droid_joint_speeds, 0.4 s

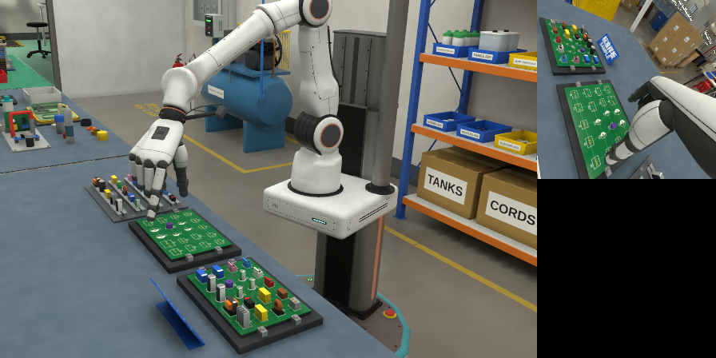R joints 20 3 119 31 42 -81, 575 -76 93, -1 0 -100, 93 36 -1, 94, tips 23 -12 176, 22 144 178, 9 62 106, -14 57 94, -31 55 84. Torso joints 360. Base. Camera 1356 882 605, -72 -60 -35, -64 76 3

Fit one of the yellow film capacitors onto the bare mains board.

[0.02, 0.00, 0.00, -0.01, -0.01, 0.03, 0.36, 0.000, 0.021, 0.005, 0.000, -0.027, 0.006, 0.000, 0.000, 0.000, 0.000, 0.000, 0.000, 0.000, 0.000, 0.000, 0.000, 0.000, 0.000, 0.000]
